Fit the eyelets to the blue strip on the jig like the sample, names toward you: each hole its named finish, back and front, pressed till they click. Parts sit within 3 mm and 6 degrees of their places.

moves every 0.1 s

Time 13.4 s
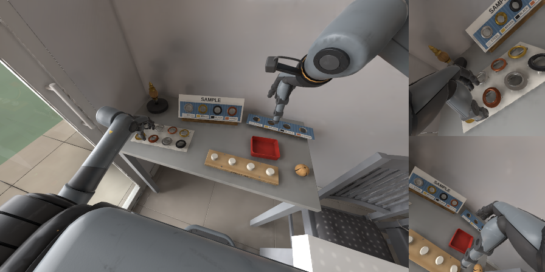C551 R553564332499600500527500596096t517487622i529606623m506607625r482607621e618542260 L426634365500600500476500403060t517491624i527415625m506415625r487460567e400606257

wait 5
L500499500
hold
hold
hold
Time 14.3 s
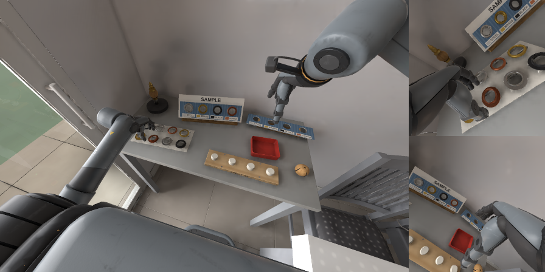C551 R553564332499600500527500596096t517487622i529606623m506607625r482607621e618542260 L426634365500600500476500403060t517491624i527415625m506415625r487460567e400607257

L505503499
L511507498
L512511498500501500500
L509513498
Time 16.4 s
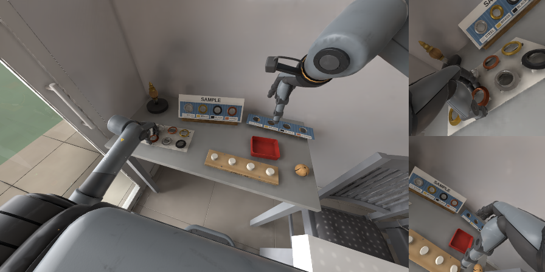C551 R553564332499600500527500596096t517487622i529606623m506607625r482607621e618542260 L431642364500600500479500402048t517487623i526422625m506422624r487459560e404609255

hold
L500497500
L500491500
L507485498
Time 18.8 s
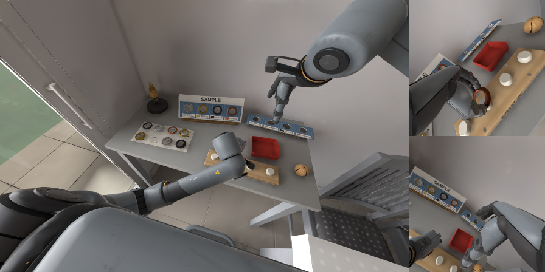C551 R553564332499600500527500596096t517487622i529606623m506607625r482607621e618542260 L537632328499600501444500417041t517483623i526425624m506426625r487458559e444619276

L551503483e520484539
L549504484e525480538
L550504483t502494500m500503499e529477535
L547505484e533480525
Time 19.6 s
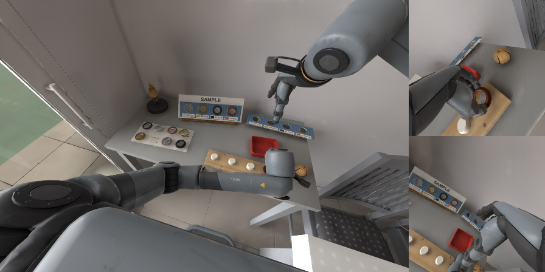C551 R553564332499600500527500596096t517487622i529606623m506607625r482607621e618542260 L572635316500600500443500418040t518483624i526425624m506427624r487458559e469607294

Lt499495499i500503500
Lt499496499m500502499r500500501
hold
Lm500502500r500501502
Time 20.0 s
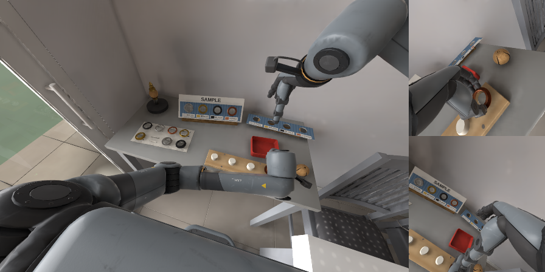C551 R553564332499600500527500596096t517487622i529606623m506607625r482607621e618542260 L573635316500600500443500418041t517483623i526425625m506427624r487458559e470607294

L501500500499500502500t501494500
L502501501498500505500t501493500
L502502501498500506500m500503499r500499499
L502505501499500504500t500495499m500502499
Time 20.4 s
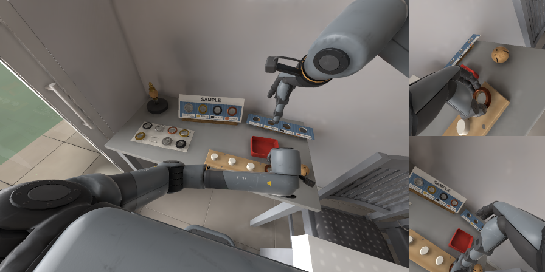C551 R553564332499600500527500596096t517487622i529606623m506607625r482607621e618542260 L573636316495600498443495418040t517483624i526425625m506427624r487459560e473605294

L501508501499500503500
L500508500r500501501
L500507501t501497500i500501500r500500501
L500504501t501500500i500499500m500499500r500499500
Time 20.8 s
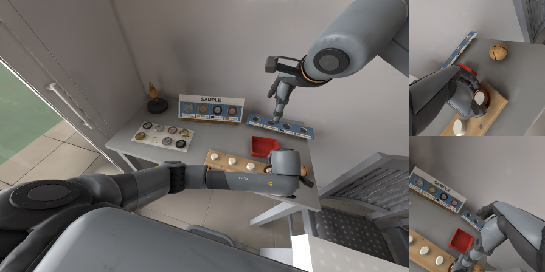C551 R553564332499600500527500596096t517487622i529606623m506607625r482607621e618542260 L574639316492600497443493418041t517484624i526425625m506429624r487458560e474605294

L500502501t500501500m500498500r500499499
Lt500501500i500498500m500497500
Lt500501500i500497500m500497500
Lt500502500i500496500m500496500
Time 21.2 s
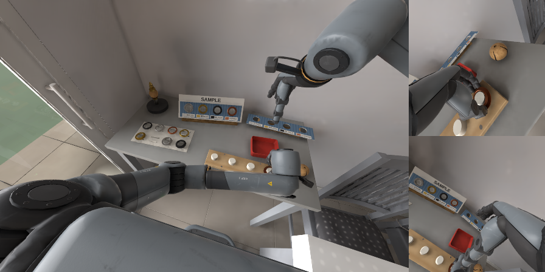C551 R553564332499600500527500596096t517487622i529606623m506607625r482607621e618542260 L574639316492600497443493418045t517486624i526425624m506425624r487458559e474605294

Lt500507500i501490500m500491501r500501503
Lt500506500i501489500r500501504
Lt500503500i501489500r500501505
L500501500t500499500r500501504
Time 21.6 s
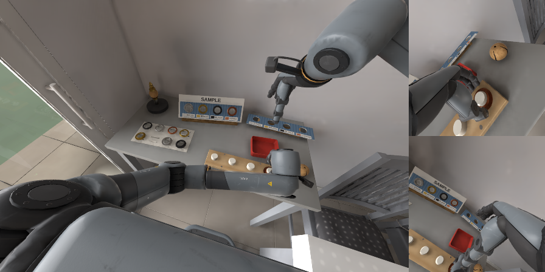C551 R553564332499600500527500596096t517487622i529606623m506607625r482607621e618542260 L574639316492600497443493418059t517491624i527416624m506417625r487459564e474605294

L500496500t500501500i501493500m500498500r500501503
L497490501t500501500m500498500
L485486505i500502500
L469487511i500504500e473504509
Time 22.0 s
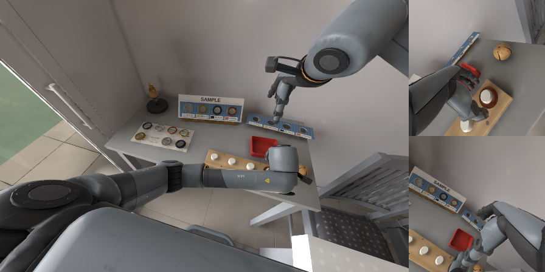C551 R553564332499600500527500596096t517487622i529606623m506607625r482607621e618542260 L569635318492600497443493418062t517492624i527412624m506415625r487460566e471605294

L457490515i500504500e459499518
L451493517e454501513
L449495518500499500500e455506502
L449497518500497500500
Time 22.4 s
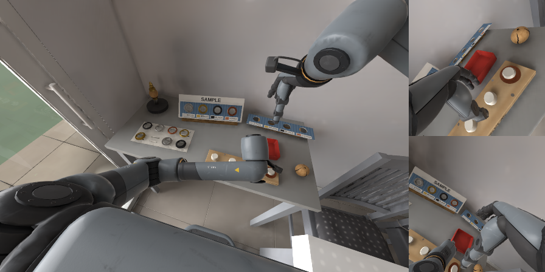C551 R553564332499600500527500596096t517487622i529606623m506607625r482607621e618541260 L548631325493600497444494417061t517492624i527415624m506415625r487460566e453607298

L449497518500494500500
L449499518501492499500
L449500518501491499500
L448500519501490499500
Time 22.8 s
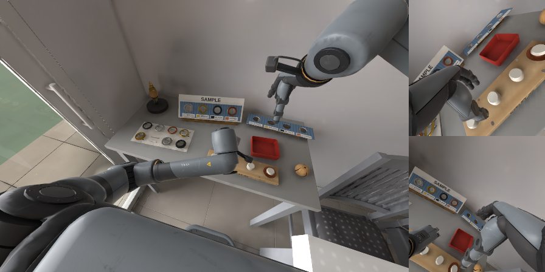C551 R553564332499600500527500596096t517487622i529606623m506607625r482607621e618542260 L526631333495600498454496411061t517492624i527415624m506415625r487460566e434608294

L448500519501489498500e459496486
L449500518501489498500e459493485
L449501518501490499500
L449501518501490499500
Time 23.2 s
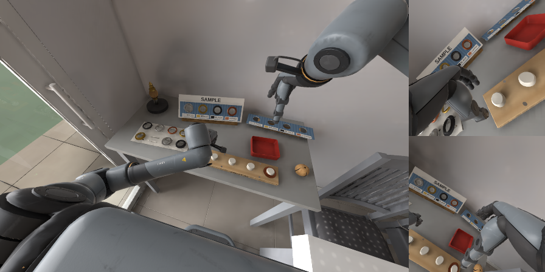C551 R553564332499600500527500596096t517487622i529606623m506607625r482607621e618542260 L503631342499600499469499405061t517492624i527415624m506415625r487460566e416606287

L449502518501491499500
L449503518501493499500
L449504518
L450505518500499500500
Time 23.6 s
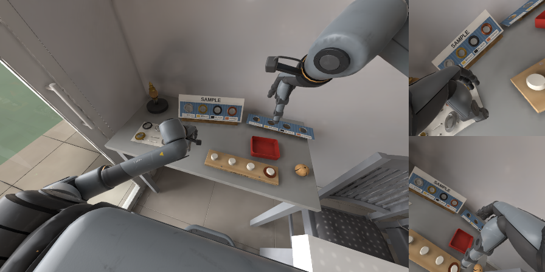C551 R553564332499600500527500596096t517487622i529606623m506607625r482607621e618542260 L481632350500600500476500403061t517492624i527415624m506415625r487460566e401601278

L453505517e472479484
L458505515
L469504511
L481502507
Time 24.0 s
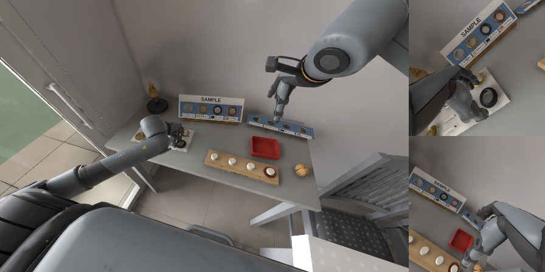C551 R553564332499600500527500596096t517487622i529606623m506607625r482607621e619541260 L465634356500600500477500403061t517492624i527415624m506415625r487460566e392593272

L490501503
hold
hold
hold
L504501499
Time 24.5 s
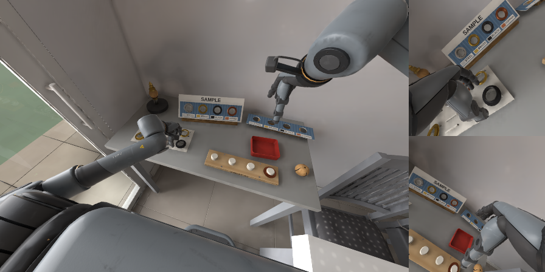C551 R553564332499600500527500596096t517487622i529606623m506607625r482607621e618542260 L463634356500600500477500403061t517492624i527415624m506415625r487460566e390592271

L508503498
L511507497500501500500
L512510497500502500500
L509511497
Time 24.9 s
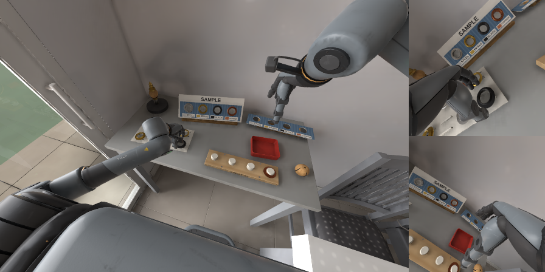C551 R553564332499600500527500596096t517487622i529606623m506607625r482607621e618541260 L468637355500600500475500403061t517492624i527415624m506415625r487460566e393595272

L505511498
L502510499
L500508500t500497500i500503500m500503500
L500505500500499500500t500495500i499505500m500505500
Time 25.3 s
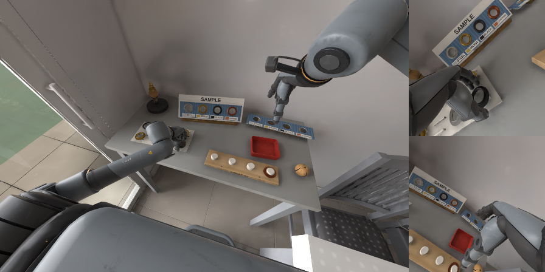C551 R553564332499600500527500596096t517487622i529606623m506607625r482607621e618541260 L469641355500600500475500403059t517491624i527415624m506416625r487460566e394596271

L500502500500498500500t500495500i499505500m500505500
L500500500500497500500t500496500i500505500m500505500
Lt500496500i500505500m500505500
L500500500500499500500t500501500i500501500m500500499
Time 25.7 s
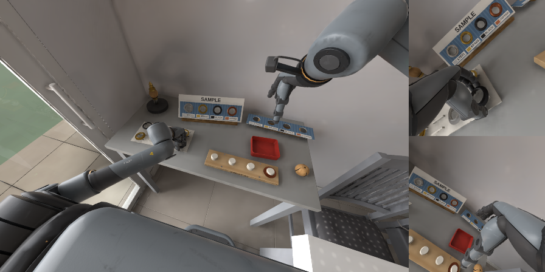C551 R553564332499600500527500596096t517487622i529606623m506607625r482607621e618542260 L469642354500600500478500402050t517488624i526421625m506421625r487460566e395597271

Lt500496500m500501500
Lt500493500i500501500m500502500r500500497
Lm500502500
L500498500i500504500m500504499r500500497
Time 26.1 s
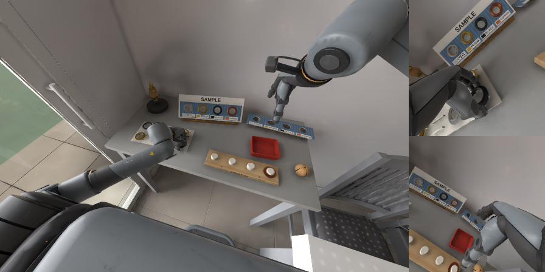C551 R553564332499600500527500596096t517487622i529606623m506607625r482607621e618541260 L469642355500600500479500402049t517486624i527420625m506421625r487460564e395598271

L500493500r500500497
L502487499t501494499r500500497
L512483495
L526480490r500499498
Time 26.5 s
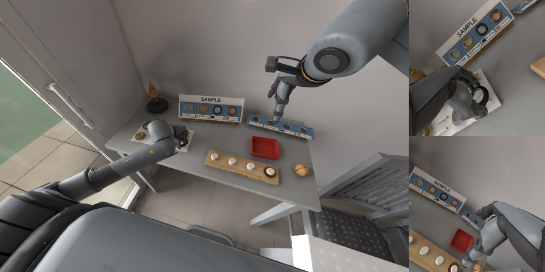C551 R553564332499600500527500596096t517487622i529606623m506607625r482607621e619542260 L473636353500600500479500402049t517487624i526421625m506422624r487460560e396597272

L539483485
L547488482e525514520
L550492481500504500500
L550495481500508500500
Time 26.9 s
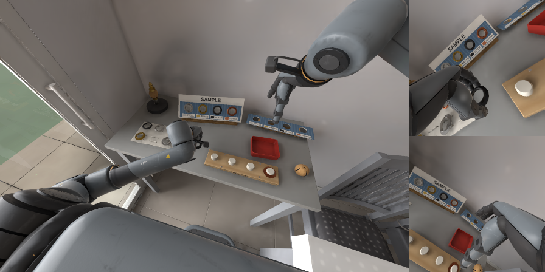C551 R553564332499600500527500596096t517487622i529606623m506607625r482607621e618541260 L493631345500600500475500403049t517487623i526421625m506422624r487459559e405603280

L549498480500511500500
L550499480500513500500
L550499480500513500500
L550500480500513499500e530505517
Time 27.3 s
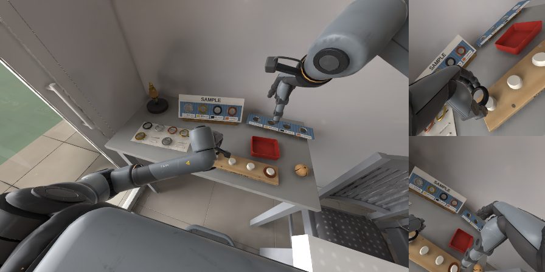C551 R553564332499600500527500596096t517487622i529606623m506607625r482607621e618541260 L515631336500600500457500410049t517487623i526421625m506422624r487459559e419607288

L550501480500514499500e530503517
L549502481500513500500e533503514
L549503481499509500500e538504510
L549504481e541504507
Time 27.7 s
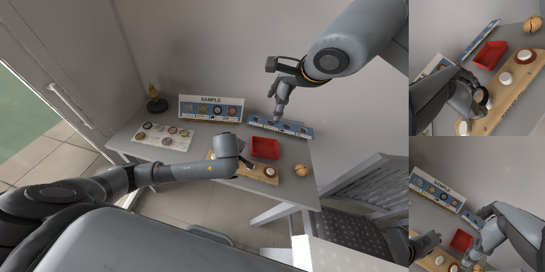C551 R553564332499600500527500596096t517487622i529606623m506607625r482607621e618542260 L536632328499600500444499417049t517487623i526421625m506422624r487459559e434609294

L546505481500501499500e540504504
L540505484e535502501
L529504488e525501500
L518503493
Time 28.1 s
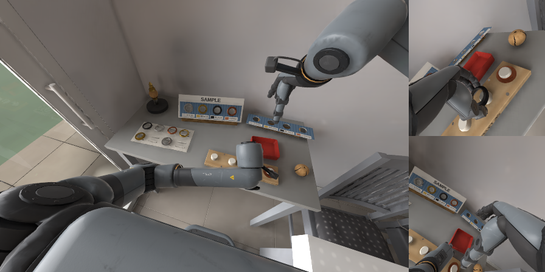C551 R553564332499600500527500596096t517487622i529606623m506607625r482607621e618541260 L551634322499600500443500418049t517487623i526421625m506422624r487459559e449610295

L507501497
hold
hold
L500500500
L500501500
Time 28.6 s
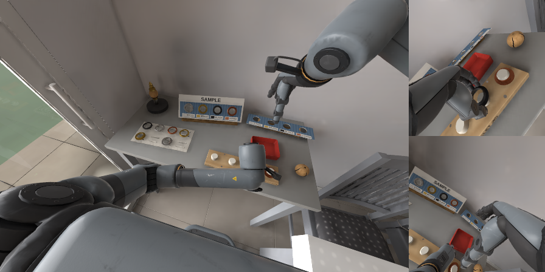C551 R553564332499600500527500596096t517487622i529606623m506607625r482607621e618541260 L553634321500600500443500418049t517487623i526421625m506422624r487459559e451610295

L500505500
L500509499t500495500i500502500m500502500
L500510499t500498500i500501500m500501500
L500509500t500501500i500499500m500499500
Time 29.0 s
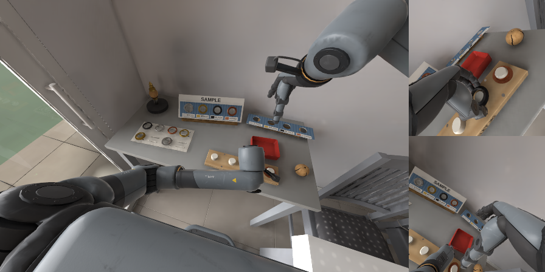C551 R553564332499600500527500596096t517487622i529606623m506607625r482607621e618542260 L553637321500600500443500418049t517487624i526421625m506421625r487459559e451610294

L500506500t500501500i500499500m500499500
Lt500502500i500498500m500498500
L500501500t500502500i500497500m500497500
Lt500503500i500497500m500497500
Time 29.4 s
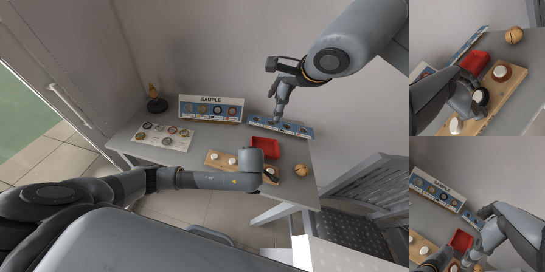C551 R553564332499600500527500596096t517487622i529606623m506607625r482607621e618541260 L553639321500600500443500418054t517489624i527419625m506419625r487459559e450611294

Lt500502500
Lt500501500
Li500499500m500499500r500500501
L499495500t500501500i500498500m500498500r500501504
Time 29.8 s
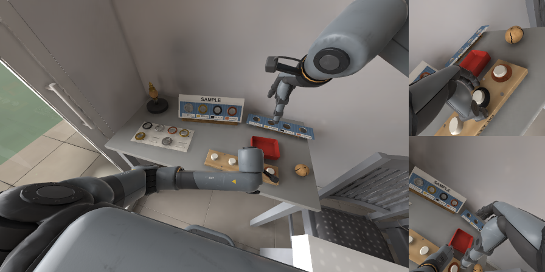C551 R553564332499600500527500596096t517487622i529606623m506607625r482607621e618542260 L553639321500600500443500418058t517491624i527417625m506417624r487459560e450611294

L499489500m500498500r500501505
L488486504r500501505
L472486509m500499500
L458490513r500500502
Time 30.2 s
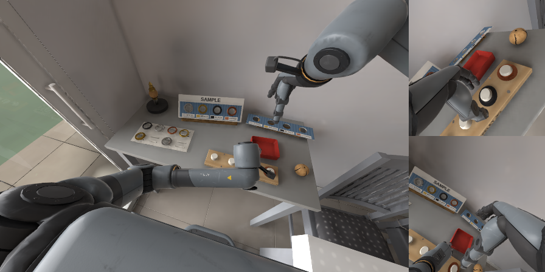C551 R553564332499600500527500596096t517487622i529606623m506607625r482607621e618542260 L547634323500600500443500418060t517492624i527415625m506415624r487460565e445610294

L451493516e455495498
L448495517
L448496517
L448497517500499501500
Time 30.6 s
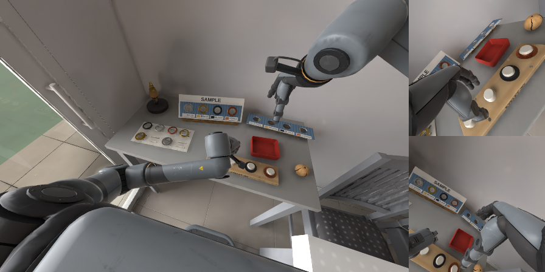C551 R553564332499600500527500596096t517487622i529606623m506607625r482607621e618542260 L525632330500600500443500418060t517492624i527415625m506415624r487460566e425608291

L449497517500497500500
L449498517500495500500
L448500517500493501500e461484483
L447500517500492501500e463481482
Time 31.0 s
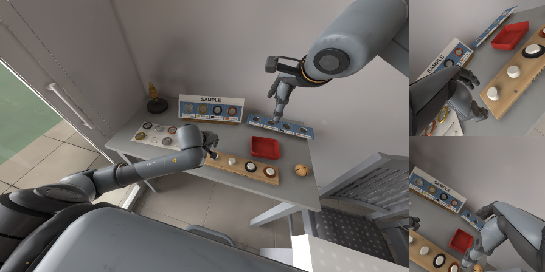C551 R553564332499600500527500596096t517487622i529606623m506607625r482607621e618542260 L502631338500600500449500414060t517492624i527415625m506415624r487460566e407602284

L448500517500492500500
L448500517500493500500
L448501517500493501500
L449500517500492501500
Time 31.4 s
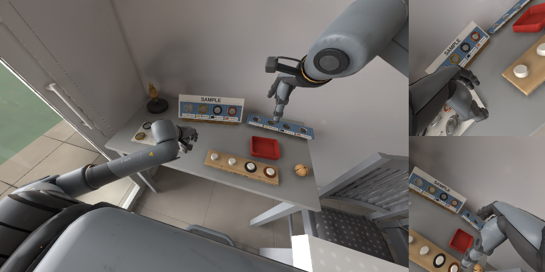C551 R553564332499600500527500596096t517487622i529606623m506607625r482607621e618542260 L480631345500600500459500409060t517492624i527415625m506415624r487460566e393593275

L448500517500492500500
L448500517500492500500
L448501517500492501500
L448501517500492501500
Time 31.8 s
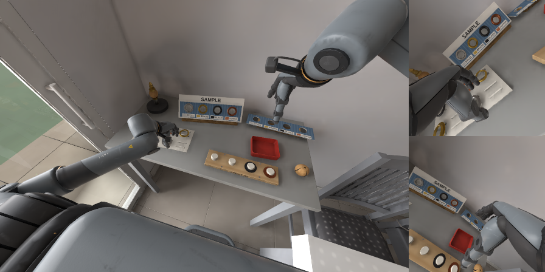C551 R553564332499600500527500596096t517487622i529606623m506607625r482607621e618542260 L457631353500600500470500405060t517492624i527415625m506415624r487460566e384584266

L448502517500493500500
L448503517500496500500
L448504517
L448504517500499501500
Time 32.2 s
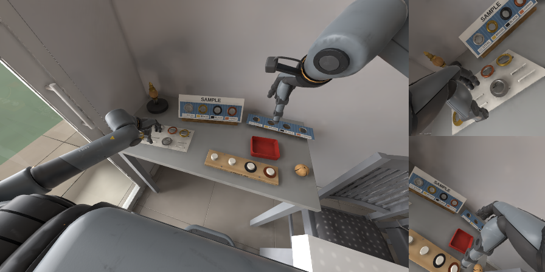C551 R553564332499600500527500596096t517487622i529606623m506607625r482607621e618542260 L434632360500600500476500403060t517492624i527415625m506415624r487460566e380578260

L448505517e493483497
L451505516
L455504515
L465503511
